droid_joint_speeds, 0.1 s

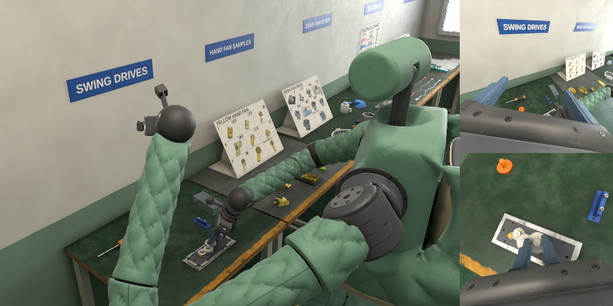R joints 45 44 -75 126 -151 77 57, 622 -76 52, 47 18 -86, 36 -93 0, 21. L joints 54 46 -19 137 -110 76 19, 629 157 590, 65 -66 -39, -74 -67 -10, 110. Torso joints 737. Base. Camera 14 1001 1022, 39 -80 -45, -90 -44 0

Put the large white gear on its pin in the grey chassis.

[0.19, -0.13, 0.11, -0.07, 0.36, 0.19, -0.08, 0.80, 0.00, 0.00, 0.00, 0.00, 0.00, 0.00, 0.00, 0.00, 0.000, 0.000, 0.000, 0.00]
